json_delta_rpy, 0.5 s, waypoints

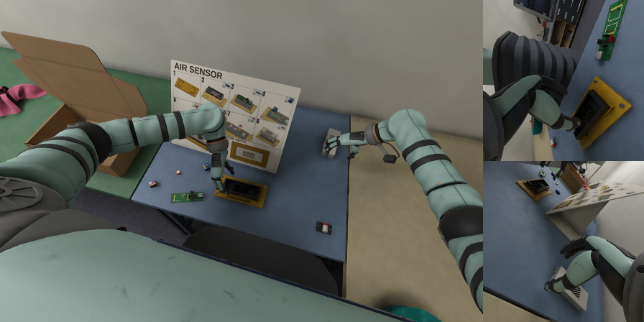R 521 -193 76, 0 0 -100, 12 99 0, 59, tips 13 4 105, 20 76 106, 5 76 105. L 322 134 78, 3 -46 -89, 100 5 1, 49, tips 12 -8 104, 20 -70 105, 5 -70 105. Base. Head 16 59. Camera 62 18 682, 48 14 -86, 28 -96 0

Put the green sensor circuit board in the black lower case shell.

{"right": {"position": {"x": -0.6, "y": 0.8, "z": 0.5}, "rotation": {"roll": -0.1, "pitch": -0.1, "yaw": 0.0}, "thumb": {"thumb_x": 0.2, "thumb_y": -0.3, "thumb_z": 0.0}, "index": {"index_x": 0.0, "index_y": 0.2, "index_z": 0.0}, "middle": {"middle_x": 0.0, "middle_y": 0.2, "middle_z": 0.0}}, "left": {"position": {"x": -41.9, "y": 83.7, "z": 11.8}, "rotation": {"roll": 25.3, "pitch": 3.7, "yaw": 17.6}, "grip": 0.35, "thumb": {"thumb_x": 0.1, "thumb_y": -10.0, "thumb_z": 0.0}, "index": {"index_x": 0.0, "index_y": 11.5, "index_z": 0.1}, "middle": {"middle_x": 0.0, "middle_y": 10.3, "middle_z": 0.0}}, "base": {"forward": -0.1, "left": 0.1, "turn_left": 0.0}, "head": {"pan": -0.1, "tilt": 0.0}}
